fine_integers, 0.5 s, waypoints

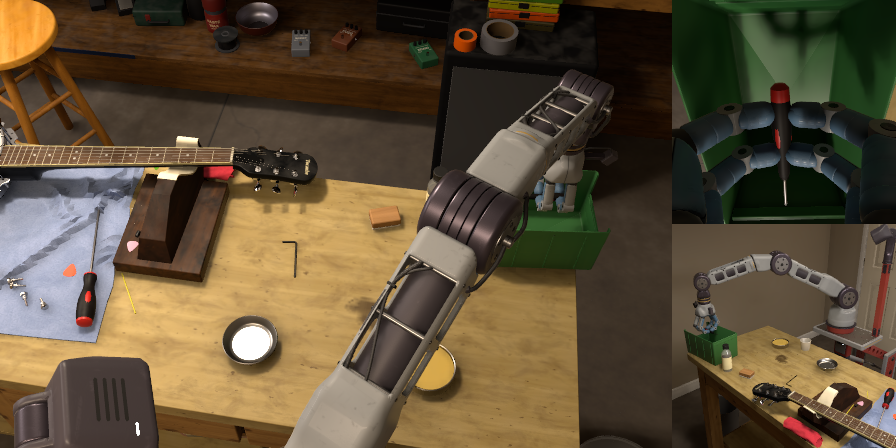R 936 -308 120, 0 1 -100, -99 -15 0, 9, tips 19 -14 130, 18 11 129, -18 9 131, -18 -11 131. Base. Camera -5 -127 1194, 60 15 -79, 21 -98 -2
93624,-30769,11987,-23812,20461,109,891,1896,-1359,13015,1842,1132,12939,-1842,858,13088,-1842,-1072,13103,0,0,0

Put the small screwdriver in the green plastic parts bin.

93505,-30852,2463,-23808,20467,86,0,1863,241,11920,1942,-1569,10438,-1742,-1243,11687,-1742,1427,11104,-1,11,-1
